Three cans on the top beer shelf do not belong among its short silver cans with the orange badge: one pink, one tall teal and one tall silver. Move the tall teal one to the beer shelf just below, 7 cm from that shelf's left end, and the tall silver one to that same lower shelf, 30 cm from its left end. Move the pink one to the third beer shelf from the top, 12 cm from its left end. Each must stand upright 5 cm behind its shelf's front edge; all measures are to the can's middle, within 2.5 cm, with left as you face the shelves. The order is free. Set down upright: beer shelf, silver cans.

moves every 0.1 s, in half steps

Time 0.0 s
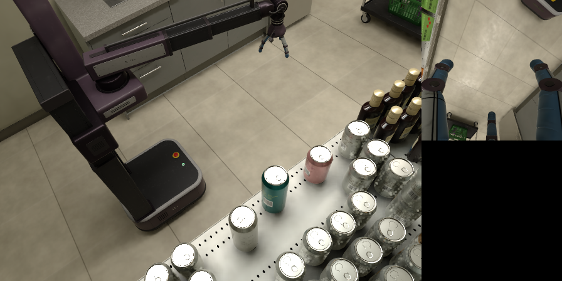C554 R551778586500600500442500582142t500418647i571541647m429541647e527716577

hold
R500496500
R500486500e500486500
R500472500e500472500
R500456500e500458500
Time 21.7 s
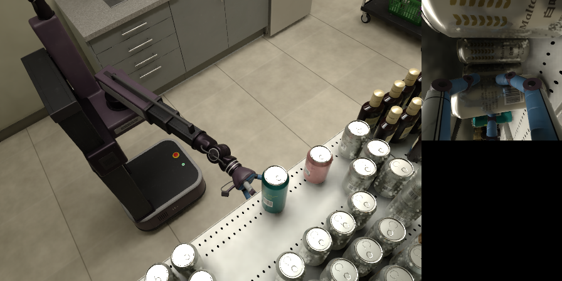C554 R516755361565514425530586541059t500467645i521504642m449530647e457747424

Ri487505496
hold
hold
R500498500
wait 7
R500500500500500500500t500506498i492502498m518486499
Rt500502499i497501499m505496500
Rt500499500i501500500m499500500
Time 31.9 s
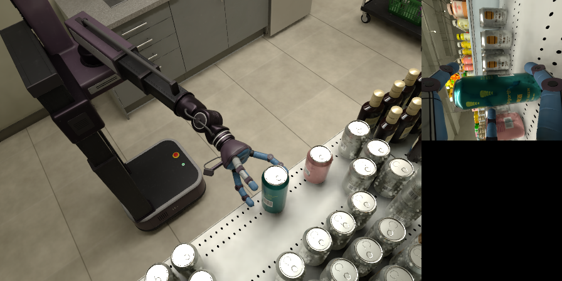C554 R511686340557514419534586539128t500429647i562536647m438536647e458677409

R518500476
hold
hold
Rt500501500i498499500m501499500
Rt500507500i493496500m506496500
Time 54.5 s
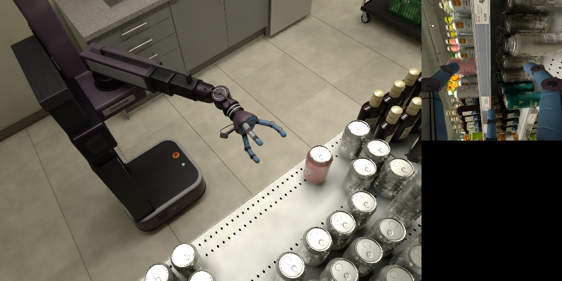C554 R518719395557512419535586538127t500429647i561535647m438536647e461713457

R500430500e500436500
R500430500e500436500
R500430500e500436500
R500430500e500436500
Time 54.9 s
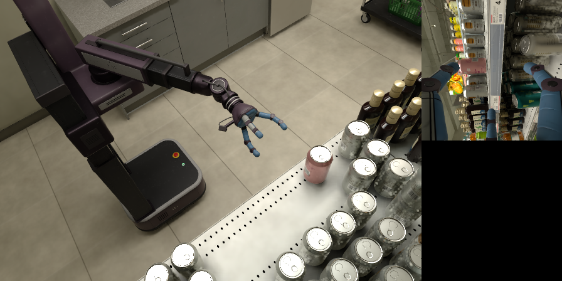C554 R518709395557512419535586537127t500429647i561535647m438536647e461703457

R500432500e500436500
R500432500e500436500
R500434500e500436500
R500438500e502436500
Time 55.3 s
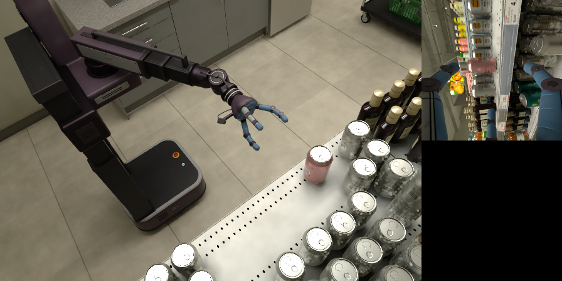C554 R518699395557512419535586538127t500429647i561535647m438536647e461693457

R500448502e502440500
R502458502e502452500
R502470500e502466500
hold
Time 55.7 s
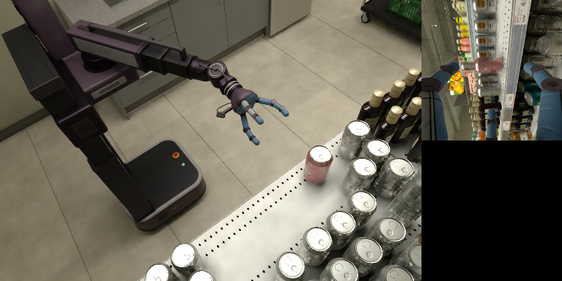C554 R518693395557514419534586539127t500429647i561535647m438536647e461685457

R500492500
hold
hold
hold
R508500488
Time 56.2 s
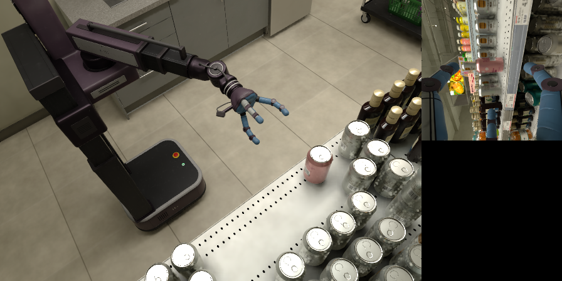C554 R518692395557514419534586539127t500429647i561535647m438536647e461684457

R518500474
R535500451
R549500435
R557500423
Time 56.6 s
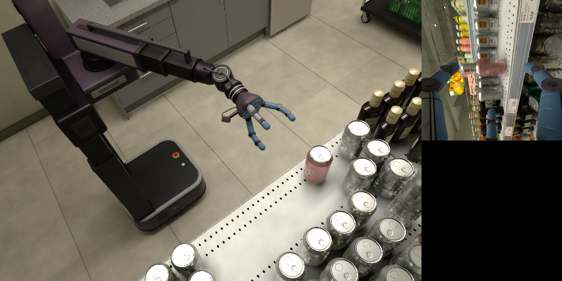C554 R523692388557514419534586539127t500429647i561535647m438536647e466684452

R559500419
R557500423
R551500429
R543500441
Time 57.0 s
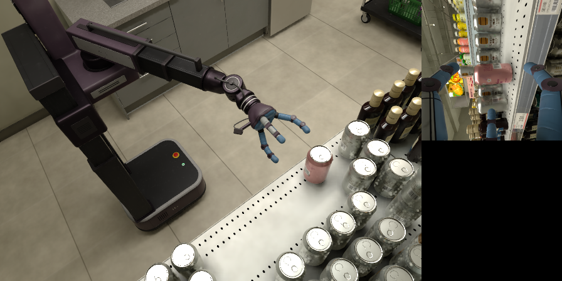C554 R531692378557514419534586539127t500429647i561535647m438536647e475684441

R535500455
R522500470
R512500482
hold
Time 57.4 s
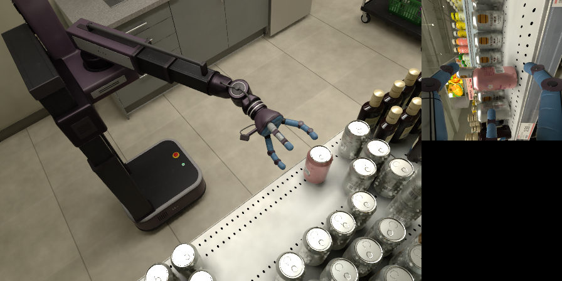C554 R535692371557514419534586539127t500429647i561535647m438536647e479684435

R502500496
hold
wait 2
R506498492
R514498482
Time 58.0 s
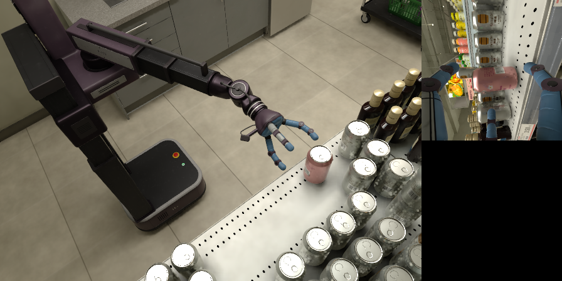C554 R536692371557514419534586539127t500429647i561535647m438536647e480684434

R524498468
R531500458
R535500455
R535500455
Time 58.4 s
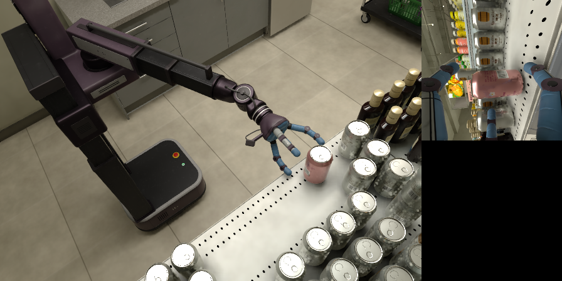C554 R540692365557514419534586538127t500429647i561535647m438536647e484684429

R531500458
R527500464
R516500476
hold
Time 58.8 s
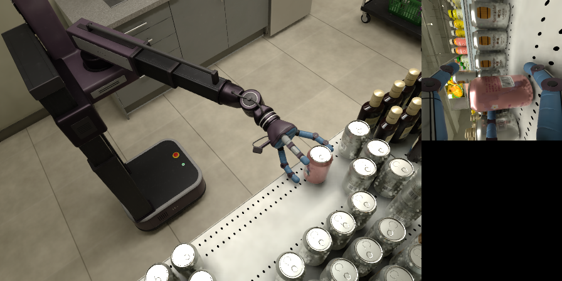C554 R544692360557514419534586539127t500429647i561535647m438536647e488684424

hold
Rt500502500i499500500m503499500
Rt500507500i494497500m508496500
Rt500511500i491495500m511494500
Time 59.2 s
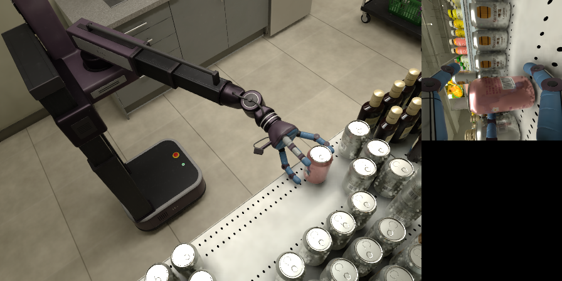C554 R544692359557514419534586539121t500432647i560535647m441534647e489684423

Rt500509500i491495500m511494500
Rt500507500i491495500m511494500
Rt500504499i491495499m500499500
Rt500505499i491495499m498501500
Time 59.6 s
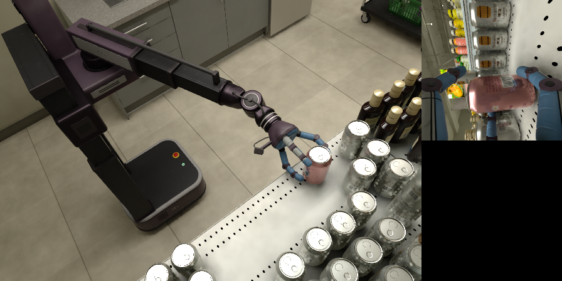C554 R544692359557514419534586539098t500442647i548528647m451528646e489684423

Rt500506500i490494500
Rt500508500i489494500
Rt500508500i490494500
Rt500507500i491495500
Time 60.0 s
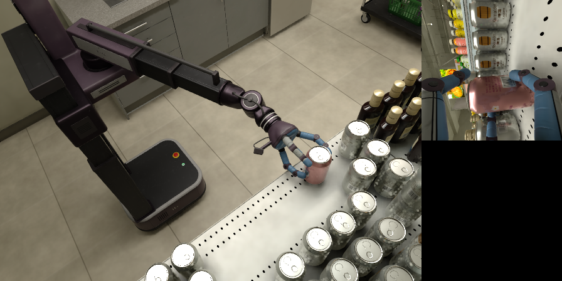C554 R544692359557514419534586539085t500451646i537521647m448530646e489684423

Rt500510500i501501500
Rt500511500
Rt500501500i496498499m505497500
Rt500506499i484491497m516491500
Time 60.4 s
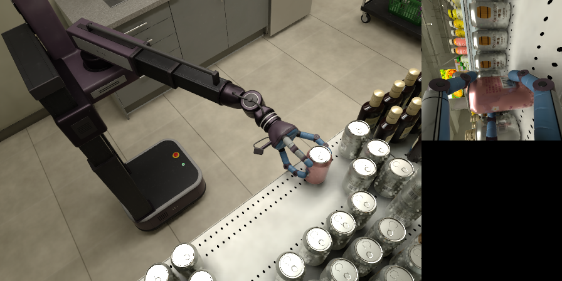C554 R544692359557514419534586539077t500461646i536521646m449529646e489684423

Rt500513496i474485492m526485497
Rt500518495i472486489m530483495
Ri476492491m530483494
R500498500i482500495m531481494
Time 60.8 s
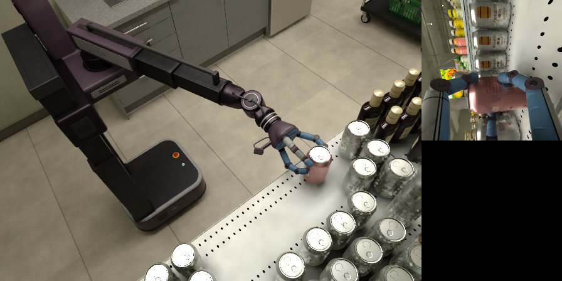C554 R544692359557514419534586539062t500465645i525506643m452528647e489684423

R500496502498500500500i484504496m528482495
R500492502496500498500i483505496m528481495
R500488504496500496500m527480495
R500484504494500496500i482505495
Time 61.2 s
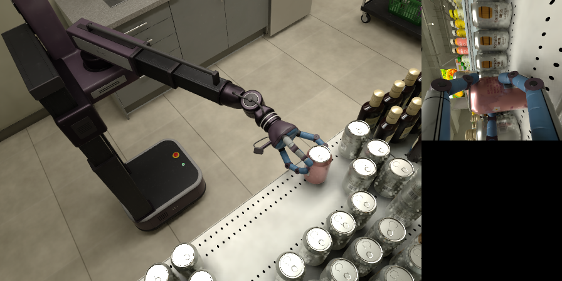C554 R544692359557512419534586537062t500467645i524508644m451529647e489684423

R498482504494500496500t500511496m527478494
R496482504494500496500
R496482502494500494500
R498482502494500494500
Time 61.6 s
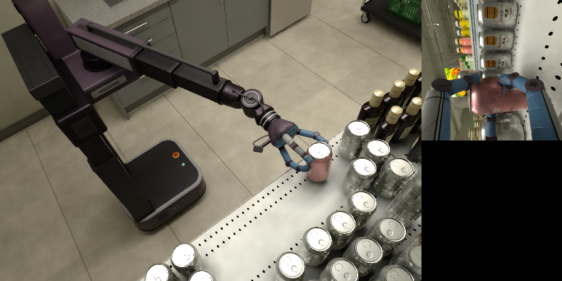C554 R544689360557509418536587535062t500468644i523511644m448528646e488684424

R498486502t499509497i483502494
hold
Ri484503495
hold
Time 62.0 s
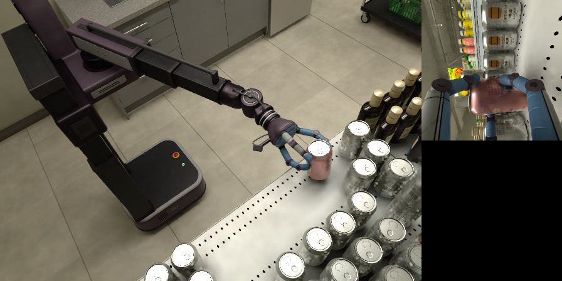C554 R544688360557506418538587533062t500468644i522511644m448528646e488684424

hold
R492498512i485503496
R482498526
R465498547
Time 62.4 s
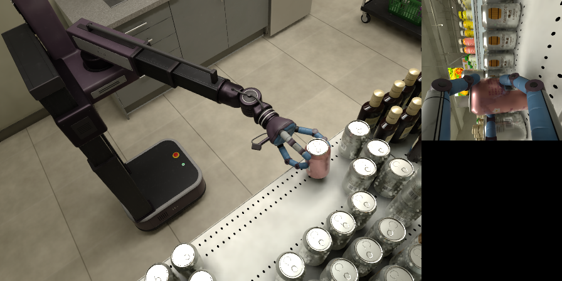C554 R543688362557506418538587533062t500468644i522512644m448528646e487684425

R451498565t499508498i485504496
R439498585
R431498599
R428498609500498500500
